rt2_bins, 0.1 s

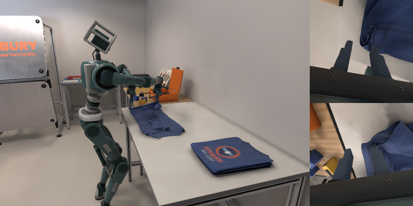R 551 146 85, 3 35 -93, -9 -93 -36, 33. L 316 181 87, 2 27 -96, -9 -96 -28, 33. Base. Camera -135 -1533 581, 35 89 -28, 93 -37 -1

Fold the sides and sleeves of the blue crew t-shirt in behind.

0 128 127 135 128 128 128 177 130 129 134 127 129 128 178 128 128 128
